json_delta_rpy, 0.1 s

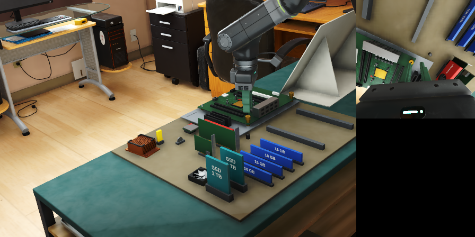R 593 -2 88, 0 0 -100, -50 87 0, 22. Base. Camera -230 970 670, 69 -58 -43, -68 -73 -10

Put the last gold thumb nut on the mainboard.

{"arm": {"position": {"x": -6.5, "y": 8.4, "z": 2.8}, "rotation": {"roll": 0.0, "pitch": 0.0, "yaw": 3.8}}}
